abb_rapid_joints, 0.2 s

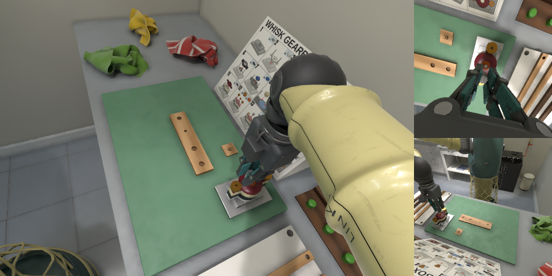R joints 123 51 52 101 109 76 64, 750 -319 969, 0 1 -100, -37 -93 0, 14. Torso joints 586. Base. Camera 498 -362 1361, 49 35 -80, 70 -71 12
MoveAbsJ [123.0,50.6,52.3,101.4,108.7,75.9,63.6], vmax, fine, tool0;
g_MoveTo 13.5;
Set_torso [585.7];
Set_base [0.0,0.0,0.0];

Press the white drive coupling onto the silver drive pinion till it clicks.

MoveAbsJ [122.5,50.2,52.3,99.9,108.2,75.6,61.4], vmax, fine, tool0;
g_MoveTo 8.3;
Set_base [0.1,0.0,0.0];
